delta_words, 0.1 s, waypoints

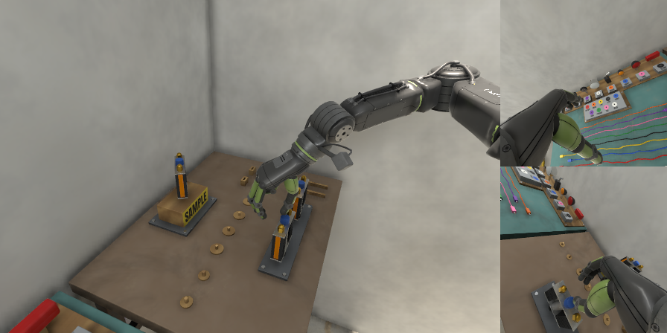R 63 406 484, 0 100 0, -99 0 -16, 30, tips 15 24 124, 24 70 125, 7 69 126, -10 40 66, -21 39 60. L -135 165 -165, 0 100 0, 99 0 -14, 96, tips 15 12 123, 21 -106 124, 4 -106 125, -13 -107 122, -28 -104 102. Base. Camera 547, 2 52 85, 100 -3 0

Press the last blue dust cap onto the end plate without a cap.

R down 9 near 1 open 1t500500500i500500500m500500500r500500500l500500500 L right 0
